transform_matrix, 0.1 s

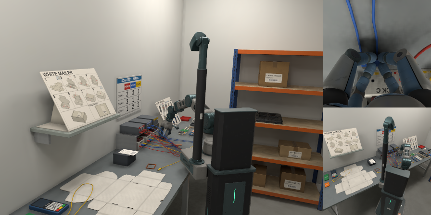R 764 148 22, 21 27 -94, -14 96 24, 13, tips 0 -15 157, 15 0 157, 0 17 158, -16 0 158. Base. Camera -1409 732 731, 95 -25 -20, -25 -97 3
matrix: -0.967 -0.137 0.214 0.764 -0.077 0.961 0.265 0.148 -0.242 0.240 -0.940 0.022; gripper: 0.013; thumb: 0.000 -0.015 0.157; index: 0.015 0.000 0.157; middle: 0.000 0.017 0.158; ring: -0.016 0.000 0.158
base: 0.000 0.000 0.000

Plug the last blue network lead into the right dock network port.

matrix: -0.967 -0.137 0.213 0.764 -0.078 0.961 0.266 0.151 -0.241 0.241 -0.940 0.019; gripper: 0.000; thumb: 0.000 -0.011 0.157; index: 0.011 0.000 0.157; middle: 0.000 0.013 0.158; ring: -0.012 0.000 0.158
